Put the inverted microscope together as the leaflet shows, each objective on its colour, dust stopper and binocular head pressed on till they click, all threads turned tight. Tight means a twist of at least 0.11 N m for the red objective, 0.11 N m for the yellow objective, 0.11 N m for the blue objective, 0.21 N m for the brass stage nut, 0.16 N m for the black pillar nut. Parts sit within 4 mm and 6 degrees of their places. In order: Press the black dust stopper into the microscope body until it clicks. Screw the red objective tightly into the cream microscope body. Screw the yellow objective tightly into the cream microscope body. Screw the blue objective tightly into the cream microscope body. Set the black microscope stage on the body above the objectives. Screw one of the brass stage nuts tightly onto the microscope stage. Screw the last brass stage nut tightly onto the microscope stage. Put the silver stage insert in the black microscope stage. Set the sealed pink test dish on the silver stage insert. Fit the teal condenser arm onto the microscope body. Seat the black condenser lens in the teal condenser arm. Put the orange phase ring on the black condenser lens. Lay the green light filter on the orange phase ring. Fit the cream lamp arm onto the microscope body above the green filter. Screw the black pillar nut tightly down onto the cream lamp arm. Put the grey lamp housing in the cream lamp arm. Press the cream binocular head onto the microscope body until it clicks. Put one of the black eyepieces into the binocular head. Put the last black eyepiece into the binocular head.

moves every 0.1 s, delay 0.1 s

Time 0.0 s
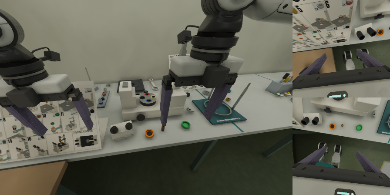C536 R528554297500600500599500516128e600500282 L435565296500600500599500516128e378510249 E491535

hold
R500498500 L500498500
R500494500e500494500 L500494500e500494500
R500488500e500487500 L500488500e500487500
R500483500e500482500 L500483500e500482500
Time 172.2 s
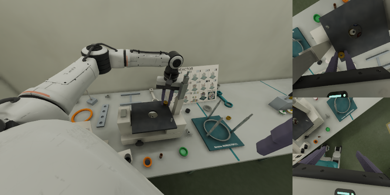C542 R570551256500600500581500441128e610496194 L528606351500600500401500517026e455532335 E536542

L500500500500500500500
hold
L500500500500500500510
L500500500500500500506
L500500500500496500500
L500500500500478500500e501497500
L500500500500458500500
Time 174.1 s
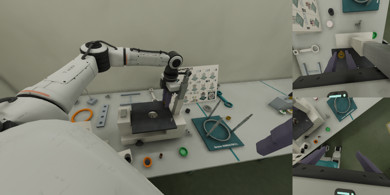C542 R570551256500600500581500441128e610497194 L527606351500600500517500402027e455530335 E536542

L500500500500550500500e501500500
L500500500500551500500
L500500500500552500500
L500500500500552500500e500500500
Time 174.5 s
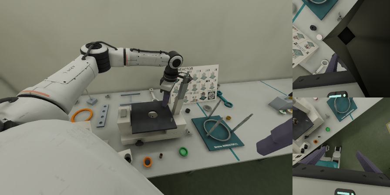C542 R570551256500600500581500441128e610496194 L528606351500600500437500423026e455531335 E536542

L500500500500552500500
L500500500500552500500
L500500500500551500500
L500500500500548500510e501499500
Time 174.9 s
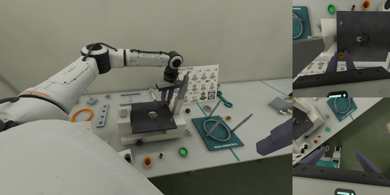C542 R570551256500600500581500441128e610497194 L528606351500600500400500491026e455532335 E536542

L500500500500530500506
L500500500500506500500
L500499500500479500500
L500500500500458500500
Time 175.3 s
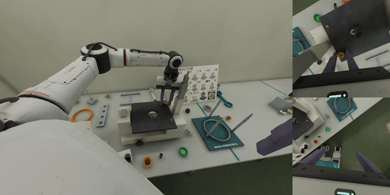C542 R570551256500600500581500441128e610496194 L528606351500600500400500503032e455531335 E536542

L500500500500450500500e501499500
L500500500500448500500
L500500500500448500500e502497500
L499500500500448500500
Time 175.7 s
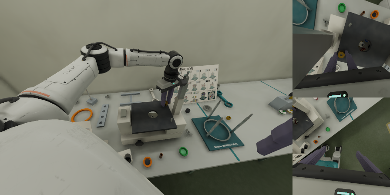C542 R570551256500600500581500441128e610496194 L527606351500600500427500431032e455531335 E536542

L500499500500448500500
L500500500500449500500e502498500
L500500500500449500500
L500500499500452500488
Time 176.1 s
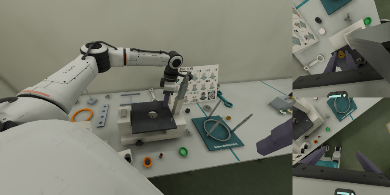C542 R570551256500600500581500441128e610496194 L528606351500600500488500401032e455530335 E536542

L500501500499470500500e502498500
L500500500499494500500
L500500500500521500500
L500500500501542500500
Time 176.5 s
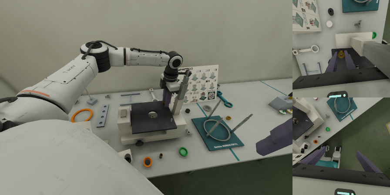C542 R570551256500600500581500441128e610497194 L528606351500600499517499402027e455530335 E536542

L500500500500551500500e501502500
L500500500500552500500
L500500500500551500500e500501500
L500500500500551500500
